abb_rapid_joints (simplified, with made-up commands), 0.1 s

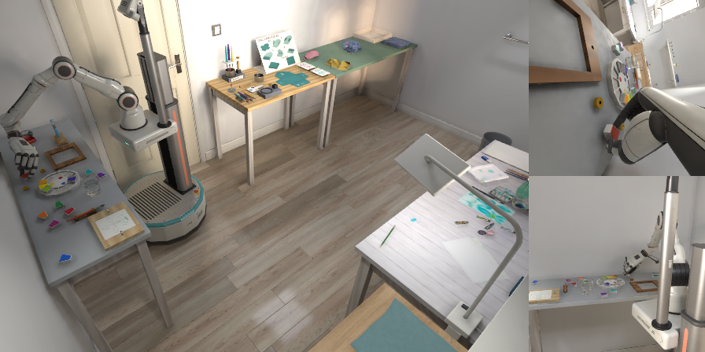R joints 20 41 88 -101 -81 32, 707 -37 34, 53 21 -82, -33 94 2, 13, tips 21 43 176, 22 91 177, 9 63 91, -14 58 81, -31 59 73. Torso joints 508. Base. Camera 939 1868 1196, -58 -51 -64, -66 75 0
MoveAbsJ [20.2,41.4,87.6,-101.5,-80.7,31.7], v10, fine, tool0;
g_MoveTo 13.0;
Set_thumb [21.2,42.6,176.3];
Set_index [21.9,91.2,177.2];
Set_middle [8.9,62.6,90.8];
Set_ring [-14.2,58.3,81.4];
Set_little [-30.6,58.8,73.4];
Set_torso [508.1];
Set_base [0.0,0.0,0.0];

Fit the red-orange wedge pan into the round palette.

MoveAbsJ [19.2,34.7,95.2,-100.3,-72.6,33.7], v400, fine, tool0;
g_MoveTo 0.0;
Set_thumb [22.1,53.1,173.9];
Set_index [23.1,81.5,174.8];
Set_middle [8.8,63.6,89.7];
Set_ring [-14.2,60.2,79.7];
Set_little [-30.3,59.3,72.3];
